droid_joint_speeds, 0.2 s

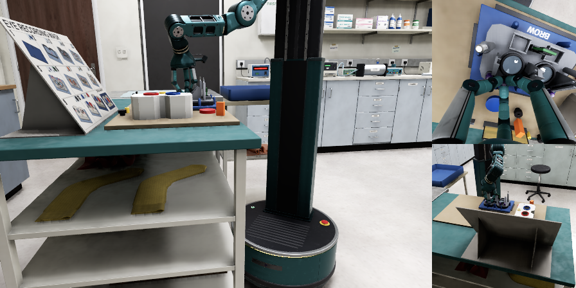R joints 39 33 53 -35 -107 -68, 377 -312 922, -4 6 -100, 92 39 -1, 6, tips 0 -11 152, 10 6 152, -9 5 152. Torso joints 836. Base. Camera 1328 317 1014, -86 -45 -26, -46 89 -1

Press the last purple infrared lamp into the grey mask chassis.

[0.00, -0.01, 0.01, 0.00, 0.00, 0.00, 1.00, 0.000, -0.027, 0.016, 0.035, 0.033, 0.026, -0.034, 0.019, 0.025, 0.001, 0.000, 0.000, 0.00]
